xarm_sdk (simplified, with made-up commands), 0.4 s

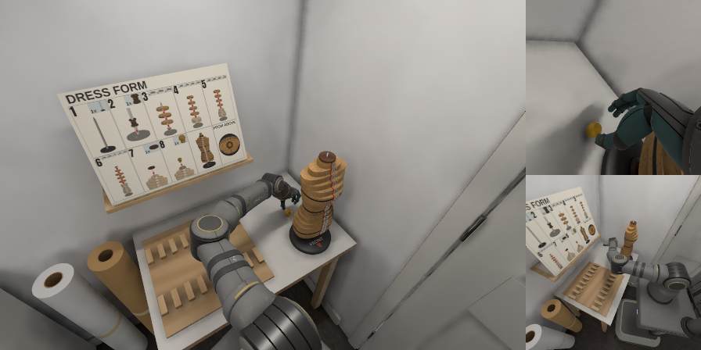R 392 -445 70, 0 1 -100, -13 -99 -1, 42, tips 13 12 104, 20 67 105, 5 66 105. Base. Camera -1 99 829, 52 -52 -67, -71 -71 0
arm.set_servo_cartesian([391.6, -444.9, 69.6, -179.6, -0.2, -7.6])
arm.set_gripper_position(445)
arm.move_thumb(12.6, 12.0, 104.5)
arm.move_index(19.9, 67.0, 105.4)
arm.move_middle(5.4, 66.5, 105.3)
base.move(0.0, 0.0, 0.0)

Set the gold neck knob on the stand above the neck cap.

arm.set_servo_cartesian([390.6, -445.5, 61.6, -180.0, 0.0, -7.6])
arm.set_gripper_position(374)
arm.move_thumb(12.6, 18.0, 104.5)
arm.move_index(19.9, 64.0, 105.4)
arm.move_middle(5.4, 63.5, 105.3)
